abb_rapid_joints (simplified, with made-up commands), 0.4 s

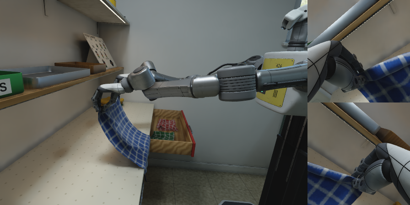R joints 64 17 -36 57 12 -55 45, 929 -114 1090, 37 0 -93, 93 0 37, 0, tips 17 41 134, 25 55 136, 7 55 136, -12 51 132. L joints 76 38 -81 65 31 -42 75, 928 170 1080, 37 0 -93, -93 -1 -37, 0, tips 18 -44 133, 24 -59 135, 6 -60 134, -11 -56 131. Torso joints 798. Base. Camera 684 870 1313, 2 -96 -26, -100 -4 7
T_ROB_R: MoveAbsJ [64.1,17.3,-36.2,57.1,11.6,-55.4,44.8], v10, fine, tool0;
T_ROB_R: g_MoveTo 0.0;
T_ROB_R: Set_thumb [16.9,40.6,134.2];
T_ROB_R: Set_index [24.6,55.2,135.6];
T_ROB_R: Set_middle [6.8,55.1,135.9];
T_ROB_R: Set_ring [-11.5,51.2,131.6];
T_ROB_L: MoveAbsJ [76.4,37.6,-80.7,64.6,30.8,-42.4,75.1], v10, fine, tool0;
T_ROB_L: g_MoveTo 0.0;
T_ROB_L: Set_thumb [17.5,-43.6,132.6];
T_ROB_L: Set_index [24.1,-58.7,134.6];
T_ROB_L: Set_middle [6.1,-59.8,134.4];
T_ROB_L: Set_ring [-11.4,-55.9,131.3];
Set_torso [798.3];
Set_base [0.0,0.0,0.0];

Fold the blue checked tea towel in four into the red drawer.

T_ROB_R: MoveAbsJ [65.6,14.9,-37.2,48.5,12.2,-50.5,44.5], v100, fine, tool0;
T_ROB_R: Set_thumb [17.9,52.4,131.1];
T_ROB_R: Set_index [22.9,47.3,132.5];
T_ROB_R: Set_middle [6.4,50.5,133.9];
T_ROB_L: MoveAbsJ [75.7,34.0,-82.3,57.3,33.1,-38.4,73.0], v100, fine, tool0;
T_ROB_L: Set_thumb [17.6,-49.6,130.5];
T_ROB_L: Set_index [23.3,-54.6,132.9];
T_ROB_L: Set_middle [6.1,-58.3,133.8];
T_ROB_L: Set_ring [-11.4,-56.5,131.3];
Set_base [-0.2,-0.2,0.0];
